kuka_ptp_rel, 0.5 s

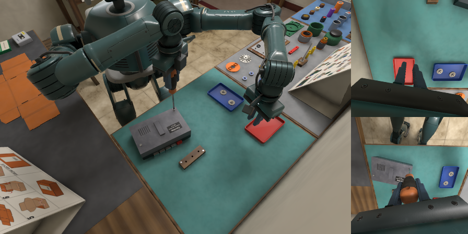R joints 113 3 -79 93 -65 101 -116, 325 67 217, -1 -2 -100, -51 86 -1, 32. L joints 104 49 -95 86 -81 96 -48, 511 282 112, 0 0 -100, -100 -8 0, 18. Torso joints 264. Base. Camera 756 -77 676, -53 18 -83, 39 92 -5

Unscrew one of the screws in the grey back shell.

R: PTP_REL {A1 0.92, A2 -0.07, A3 0.47, A4 -0.68, A5 0.54, A6 0.92, A7 -0.07}
R: GRIP(0.5)
L: PTP_REL {A1 0.02, A2 0.01, A3 0.01, A4 0.06, A5 0.00, A6 0.01, A7 0.06}
